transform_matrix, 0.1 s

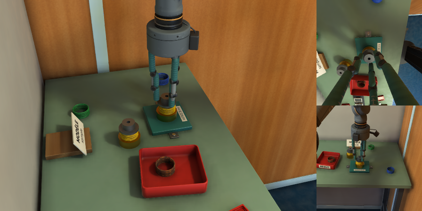R 561 -296 79, 0 0 -100, -77 -63 0, 40. Camera 761 395 580, -20 -78 -59, -97 25 0
matrix: 0.634 -0.773 0.001 0.561 -0.773 -0.634 0.000 -0.296 0.001 0.000 -1.000 0.079; gripper: 0.040

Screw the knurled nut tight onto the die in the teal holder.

matrix: 0.456 -0.890 0.001 0.561 -0.890 -0.456 0.000 -0.296 0.001 0.000 -1.000 0.079; gripper: 0.021
